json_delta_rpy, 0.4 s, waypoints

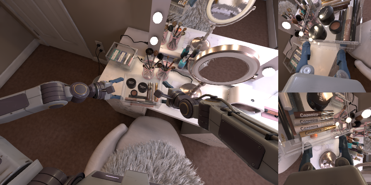R 417 -70 932, 52 40 -76, 81 5 58, 72. L 402 132 933, 47 -66 -59, -81 -5 -58, 72. Base. Camera 214 10 1412, 36 6 -93, 17 -98 0

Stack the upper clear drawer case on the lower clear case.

{"right": {"position": {"x": 0.1, "y": 6.7, "z": 2.0}, "rotation": {"roll": 0.6, "pitch": -0.2, "yaw": 0.9}}, "left": {"position": {"x": 1.1, "y": -5.7, "z": 2.1}, "rotation": {"roll": -0.4, "pitch": -0.1, "yaw": -0.5}}, "base": {"forward": 1.9, "left": 9.8, "turn_left": -0.6}}
